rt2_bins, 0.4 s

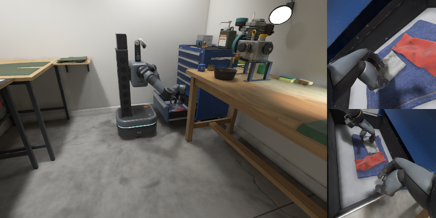R 517 -102 355, -27 -7 -96, 67 70 -25, 20, tips 17 29 124, 25 65 125, 6 65 124, -14 66 121. L 554 201 223, 0 0 -100, -100 -2 0, 42, tips 17 -18 123, 26 -76 125, 6 -76 124, -15 -77 121. Base. Camera -227 -1806 1126, 28 86 -42, 96 -29 3

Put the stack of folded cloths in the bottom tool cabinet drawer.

0 128 128 128 128 128 128 202 128 128 128 128 128 128 128 128 128 128 128 128 127 126 129 128 128 128 143 128 128 128 128 128 128 128 128 128 128 128 128 128 128 128
